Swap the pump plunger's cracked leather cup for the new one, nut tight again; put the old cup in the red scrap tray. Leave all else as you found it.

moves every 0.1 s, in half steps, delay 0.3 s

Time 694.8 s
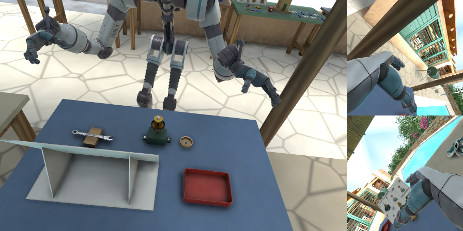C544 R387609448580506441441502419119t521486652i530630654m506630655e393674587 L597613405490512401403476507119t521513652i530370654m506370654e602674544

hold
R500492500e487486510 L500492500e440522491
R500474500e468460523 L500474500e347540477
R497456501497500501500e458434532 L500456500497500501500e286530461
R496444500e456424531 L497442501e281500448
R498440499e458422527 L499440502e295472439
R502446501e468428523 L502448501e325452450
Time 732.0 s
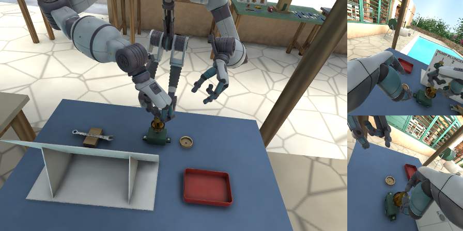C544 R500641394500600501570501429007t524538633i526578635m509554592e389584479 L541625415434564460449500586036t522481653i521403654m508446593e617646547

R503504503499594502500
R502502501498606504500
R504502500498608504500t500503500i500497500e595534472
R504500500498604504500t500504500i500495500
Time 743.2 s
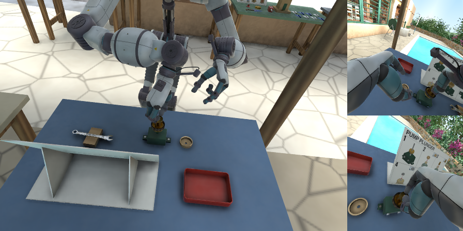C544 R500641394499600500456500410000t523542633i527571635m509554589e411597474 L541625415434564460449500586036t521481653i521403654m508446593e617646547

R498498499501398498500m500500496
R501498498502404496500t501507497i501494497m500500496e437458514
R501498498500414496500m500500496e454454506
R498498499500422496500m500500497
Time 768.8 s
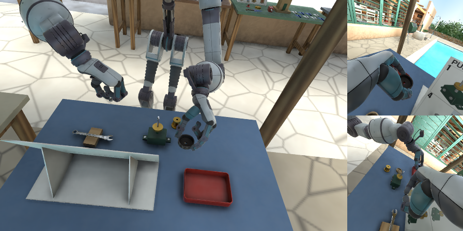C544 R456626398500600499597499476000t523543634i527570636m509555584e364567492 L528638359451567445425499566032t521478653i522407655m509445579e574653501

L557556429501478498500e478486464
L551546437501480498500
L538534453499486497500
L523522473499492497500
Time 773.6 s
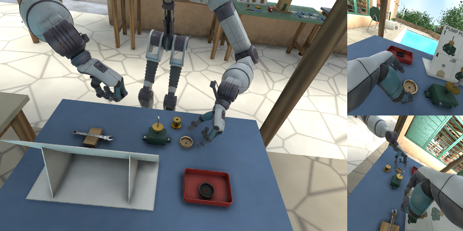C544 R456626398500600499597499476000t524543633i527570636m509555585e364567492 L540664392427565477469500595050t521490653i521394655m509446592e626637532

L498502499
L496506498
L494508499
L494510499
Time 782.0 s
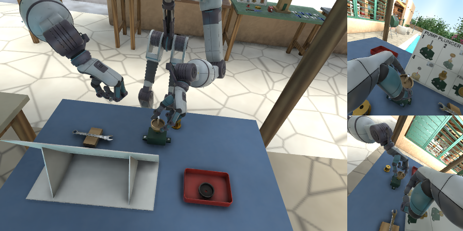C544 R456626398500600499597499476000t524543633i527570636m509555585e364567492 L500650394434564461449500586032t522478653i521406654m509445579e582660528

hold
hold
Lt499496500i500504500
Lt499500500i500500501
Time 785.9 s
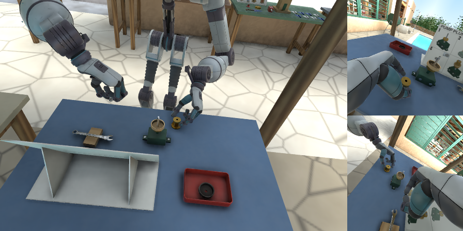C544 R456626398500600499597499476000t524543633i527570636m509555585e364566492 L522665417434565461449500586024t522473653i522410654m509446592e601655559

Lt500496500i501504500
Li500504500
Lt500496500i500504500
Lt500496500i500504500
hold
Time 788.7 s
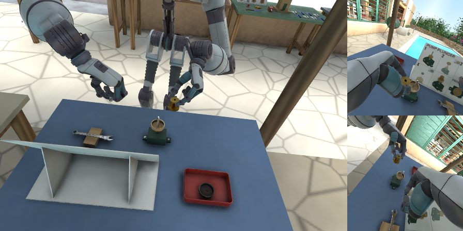C544 R456626398500600499597499476000t524543633i527570636m509555585e364567492 L512627407434564461449500586016t521467653i523416655m509445579e592656525

L477524477e481506494
L494520493e494504508
Le499502506
L502500501
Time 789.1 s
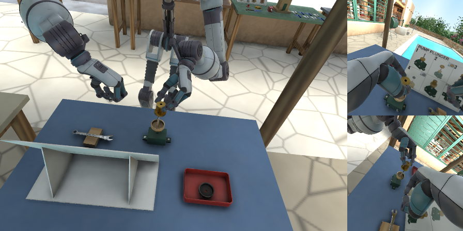C544 R455626397501600500597499476000t524543633i527570636m509555585e364567492 L500626395434565462449500586016t522467653i523416655m509445579e583656515

hold
hold
hold
L501502503
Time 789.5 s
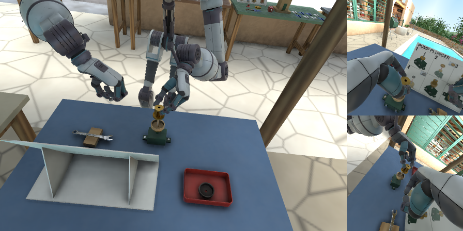C544 R456626398500600499597499476000t524543633i527570636m509555585e364567492 L500628394434564461449500586016t522467653i523416655m509445579e582657515

L501506503
L500508500
L501510498
L500510500
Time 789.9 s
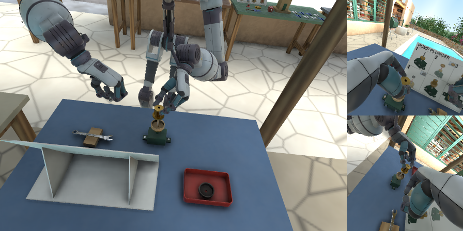C544 R456626398500600499597499476000t524543633i527570636m509555585e364567492 L500629395434564461449500586016t522467653i523416655m509445579e582657516

L502512501
L500510500
L500510500
L499510502
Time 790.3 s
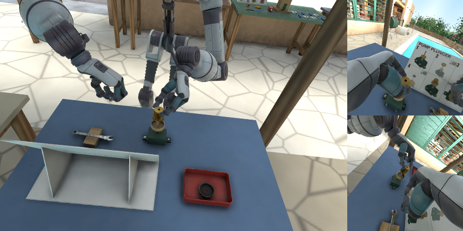C544 R456626398500600499597499476000t524543633i527570636m509555585e364567492 L500631394434564461449500586016t522467653i523416655m509445579e583657517

L499512502
L500512500
L502512501
L502510501
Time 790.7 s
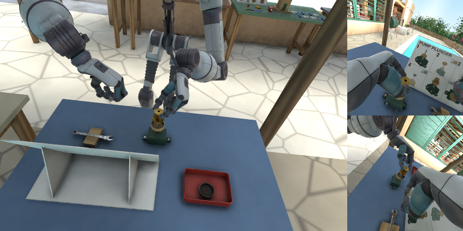C544 R456626398500600499597499476000t524543633i527570636m509555585e364567492 L500634394434564461449500586016t522467653i523416655m509445579e583658519

L500510500
L500510500
L499510502e506500507
L500510500e507500505
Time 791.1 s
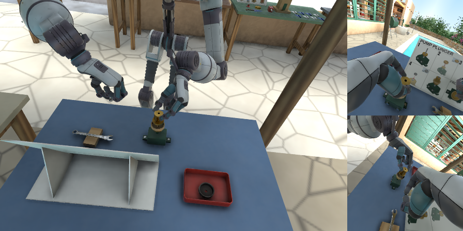C544 R456626398500600499597499476000t524543633i527570636m509555585e364567492 L500636394434564461449500586016t522467653i523416655m509445579e583658520

L500510500e502502505
L500512500e501502507
L500510500e501502507
L502510501e501502507
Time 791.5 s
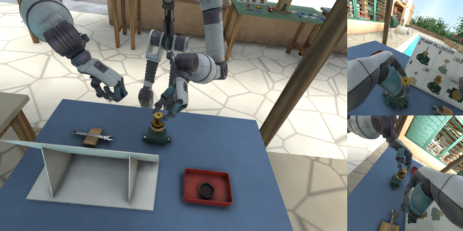C544 R456626398500600499597499476000t524543633i527570636m509555585e364567492 L500639394434564461449500586016t522467653i523416655m509445579e583658522

L501512503e500502509
L500510500e501502507
L500510500e501502507
L500510500e502502505
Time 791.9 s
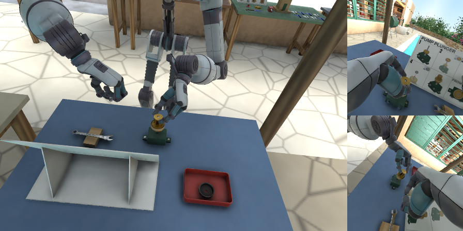C544 R456626398501600499597499476000t524543633i527570636m509555585e364567492 L500641395434564461449500586016t522467653i523416655m509445579e583659523

Le501502503
L500502500
hold
hold
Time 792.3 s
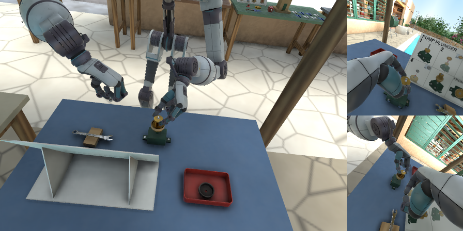C544 R456626398500600499597499476000t524543633i527570636m509555585e364567492 L500643394434564461449500586016t522467653i523416655m509445579e583659524

L500500500
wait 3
R509500500500492500500 Lt502492498i501508498
R520502498500484500500 L502498501t500499500i500501500
R536504498500474500500 L514488508t500501500i500499500
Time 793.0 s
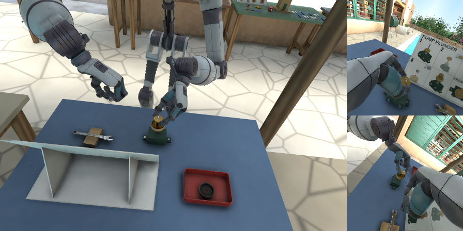C544 R456626398500600499597499476000t524543633i527570636m509555585e364567492 L500643395434564461449500586016t522467653i523416655m509445579e583659524

R545506496500466500500 L530474517
R552506496502462501500 L545460526t500501500
R554506497501462503500e561504455 L555456533t500503500i500498500m500501503
R554506497499460502500e560500457 L567462540500500500500t500506500i499495500m500500507
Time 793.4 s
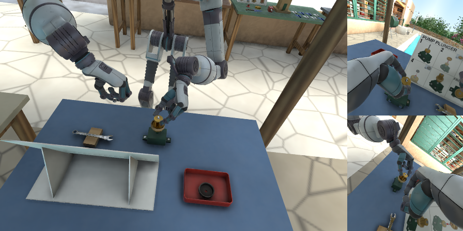C544 R463627397501600499600499497000t524543633i527570636m509555585e370569487 L504639397434564461449500586017t522468653i523415655m509445579e586658525

R551506498500460500500t501503499i501496498m500500499e564500458 L580470548m500500507
R551508498502460501500t501504499 L590478554m500500508
R552504496502462501500m500500498 L596476555m500500507e591462570
R552506496500462500500m500500497 L596482555t500501500m500501505e592458575
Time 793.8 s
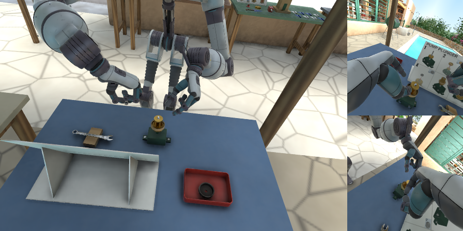C544 R473628397501600499598499522000t524543633i527570636m509555585e383570478 L517633404435564461448500586024t522473653i522411655m509445585e598655531

R552506496499460502500 L591484553m500500503e583458575
R552506496499460502500 L569488541500500500500e560464563
R552506496501460503500m500500499 L547492527m500500501e539474545
R550504496501462503500 L523494512
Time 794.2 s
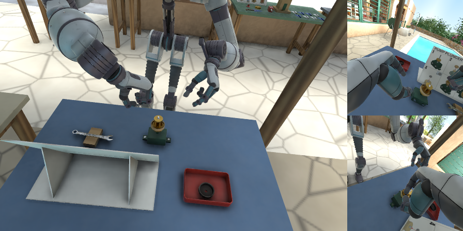C544 R483629396502600500588499548000t524543634i527570636m509555582e398570470 L537628416434564460449500586025t522474653i522410655m509446591e616647546

R549508497501462503500 L509500504
R547512497499464502500
R541514496500468500500
R529522498499478502500
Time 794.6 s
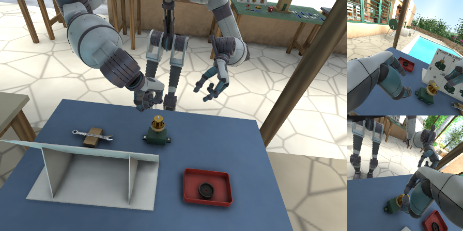C544 R494630395501600500570499571000t524543634i527570636m509555581e416570464 L543627419434564460448500586026t522474653i522410655m509446592e621643552

R518528499499486502500
R507532499
R502532501t500503498i500497498m500500501e509508500
R499520502m500500502
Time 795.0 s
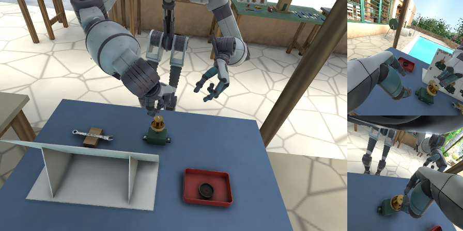C544 R500635395501600500557499582000t524543634i527570636m509555581e428571461 L543627419434564460448500586026t522474653i522410655m509446592e621643552

R500506500m500500503
hold
hold
hold
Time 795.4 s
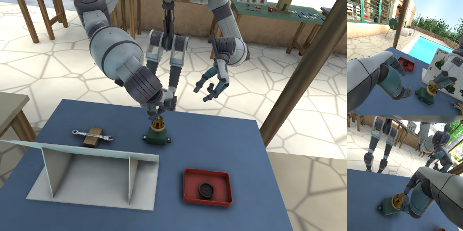C544 R501639395501600500556499583000t524542633i527570636m509555584e430572461 L543627419434564460448500586026t522474653i522410655m509446592e621643552

hold
R500502500
R500504500
R500506500
R500506500
R500506500
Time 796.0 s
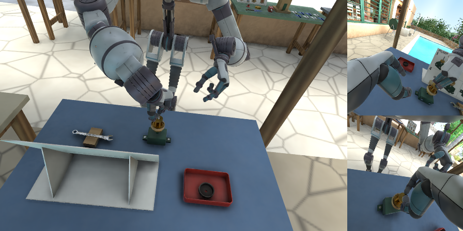C544 R501639395501600500556499583000t524542633i527570636m509555584e430572461 L543627419434564460448500586026t522474653i522410655m509446592e621643552

R500506500
hold
R498502499
hold
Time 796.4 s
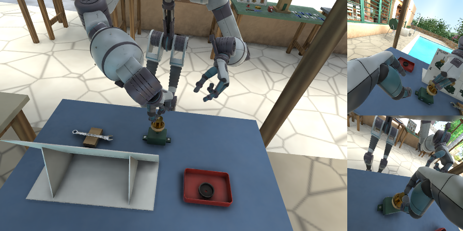C544 R501640395501600500556499583000t524543633i527570636m509555584e430573461 L543627419434564460448500586026t522474653i522410655m509446592e621643552

R500500500
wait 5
Rt501503499
R498500499t500501499i500498499
Rt500499500i500501500
hold
Ri500501500
Rt500498500i500501500
Rt500497500i500502500
Ri499504500m500500501
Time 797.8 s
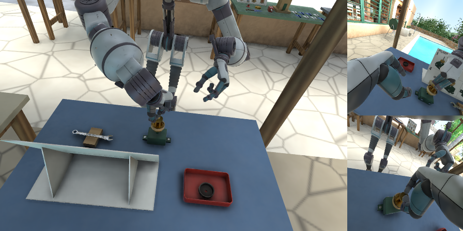C544 R501641395501600500556499583001t523542633i527571636m509555584e430573461 L543627419434564460448500586026t522474653i522410655m509446592e621643552

Rt500499500m500500505
Rt501501500m500499506
Ri500501499m500500506
hold
Rm500500502
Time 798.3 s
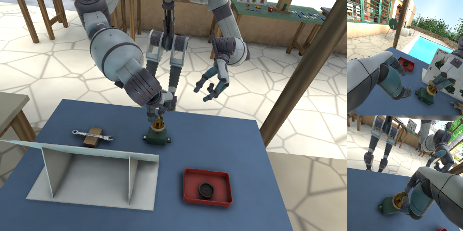C544 R501641395501600500556499583005t524540633i526575636m509554588e430573461 L543627419434564460448500586026t522474653i522410655m509446592e621643552

Rm500500502
hold
hold
hold
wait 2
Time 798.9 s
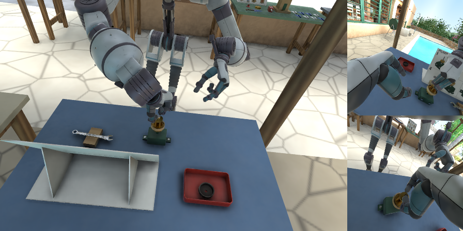C544 R501641395501600500556499583004t524541633i526576635m509554593e430573461 L543627419434564460448500586026t522474653i522410655m509446592e621643552

R502498501
hold
R500500500
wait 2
R501500498
R500502496499498502500t500502500i500498500
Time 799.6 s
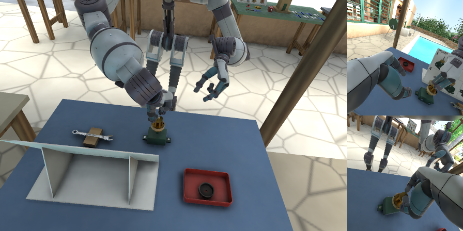C544 R501641395501600500556499583004t524541633i526576635m509554593e430573461 L543627419434564460448500586026t522474653i522410655m509446592e621643552

Rt500505500i501495500
R501500498
Rt499500500i500499500
Rt500500499i500499499m500500499
Rt500502498i500496498m500500496
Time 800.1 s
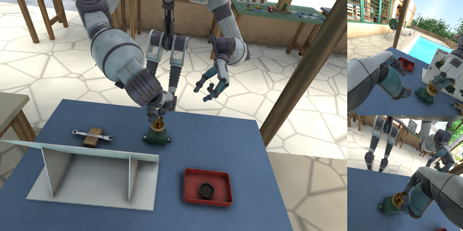C544 R501641394500600500556500583000t524544633i527573635m509554593e431573461 L543627419434564460448500586026t522474653i522410655m509446592e621643552

Rt501505497i501494497m500499496
Rm500500496
R500500500500508500500t501506498i501493497m500500496
R501500498500534500500m500500496
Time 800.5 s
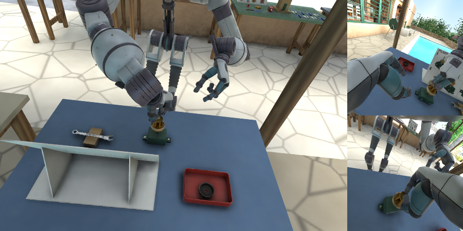C544 R501641394500600500556500583000t524544632i527573635m509554590e431573461 L543627419434564460448500586026t522474653i522410655m509446592e621643552

R501500498500564500500m500500496
R498500499500588500500m500500496e384520530
R496500498499600497500m500500496
R496500498499600497500e379506543
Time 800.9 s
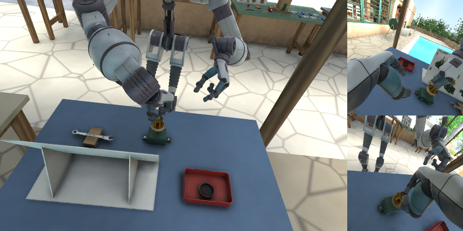C544 R501641394499600500573501568000t525544633i527572635m509554585e423575463 L543627419434564460448500586026t522474653i522410655m509446592e621643552

R499500497498596495500m500500497e394482537
R499500497498584495500
R500500500498574495500i501494497m500501498e436466522
R500498500499566497500
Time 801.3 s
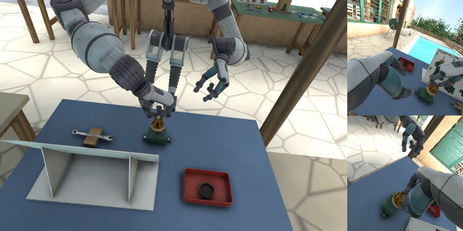C544 R501641394498600500600502505000t525544633i527572635m509554581e400574470 L543627419434564460448500586026t522474653i522410655m509446592e621643552

R500498500499564497500
R502498501499562497500e473484512
R501500503499562497500e480522515
R501500503498562499500e490562518
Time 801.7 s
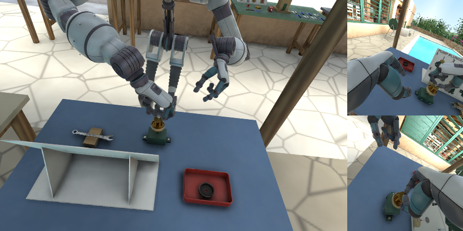C544 R500641394499600501590501456000t525544633i527572635m509555579e390566474 L543627419434564460448500586026t522474653i522410655m509446592e621643552

R501500503499568502500e502576516
R500500500499576502500m500501499
R500500500497582501500
R502500501497590501500t500507497
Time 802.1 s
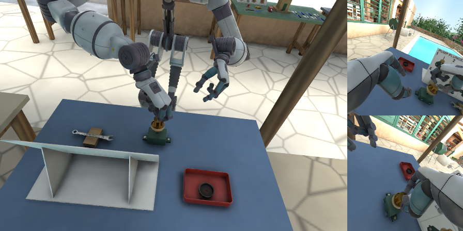C544 R500641394500600501560501420000t524544633i527572635m509555579e387576477 L543627419434564461448500586026t522474653i522410655m509446592e621643552

R502502501499598502500e567530477
R502502501501606503500
R502502501500604504500t501505497i501496498e599526469
R502502501500584504500t500502499i500499499
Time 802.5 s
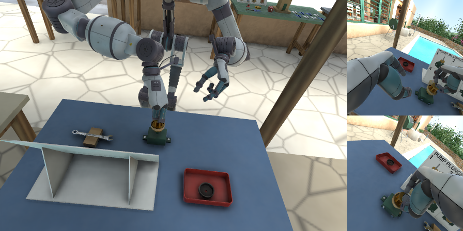C544 R500641394502600501501501400000t524544633i527572635m509556578e395584475 L543627419434564460448500586026t522474653i522410655m509446592e621643552

R502500501500556504500t501500500i500501500
R502500501500524504500t501499500
R502498501500494504500t501498500i500502500
R497500501500456504500i500502500m500500502e458480506
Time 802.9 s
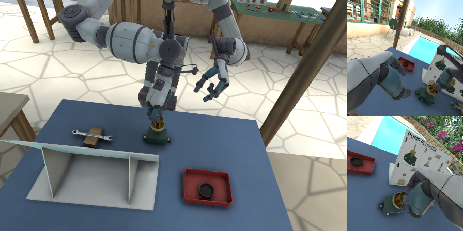C544 R500641394502600500444501417000t523544633i527572635m509556578e411589471 L543627419434564460448500586026t522474653i522410655m509446592e621643552

R497498501501422503500t500495500i499505500m500499507
R496498500500400500500m500498509e406468526
R496498500501392498500m500498509
R496498498501398498500m499500507e423468527
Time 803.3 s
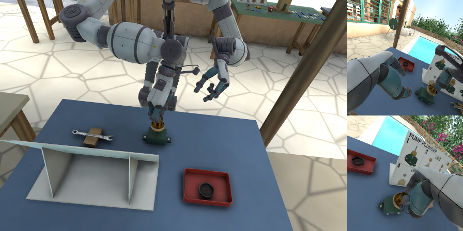C544 R501640394499600500468500405003t524541633i527575635m509556581e405586472 L543627419434564460448500586026t522474653i522410655m509446592e621643552

R498500499502408496500m499500505e443454516
R501498498502416496500
R499496497502424496500m500500502
R498500499502430496500e489482500
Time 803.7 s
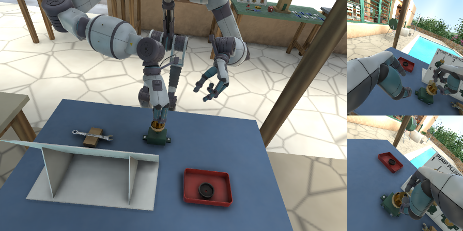C544 R500641395498600500545501411008t524538633i526578635m508554591e390578476 L543627419434564460448500586026t522474653i522410655m509446592e621643552

R499500497502432496500
R499500497502434496500
R501500498502434496500
R501502498503434499500
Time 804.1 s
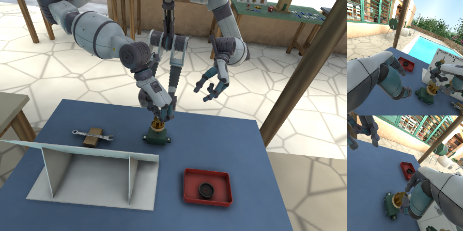C544 R500640395499600500579501439008t524538633i526578635m508554593e387573476 L543627419434564460448500586026t522474653i522410655m509446592e621643552

R503500499502430501500e550536485
R502502501502422501500e568542479
R502504501502416501500
R503504499502406501500
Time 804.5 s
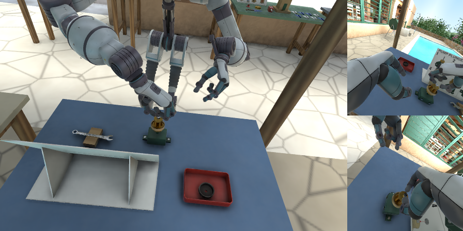C544 R500640394500600499599500490008t524538633i526578635m508554593e394578474 L543627419434564460448500586026t522474653i522410655m509446592e621643552

R504500500502396501500t500501500i500499500
R506500502504396502500t500504500i500496500e634468454
R506500502503402503500t500505500i500495500
R504496502503430503500i501495500e597460473
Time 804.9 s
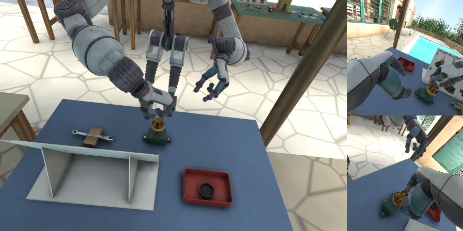C544 R500641394501600499588500547007t524538633i526578635m508554593e413581467 L543627419435564460448500586026t522474653i522410655m509446592e621643552

R503498503503466503500t500503500i500499500
Rt500503500i500501500
Rt500503500
Rt500500499i500497499
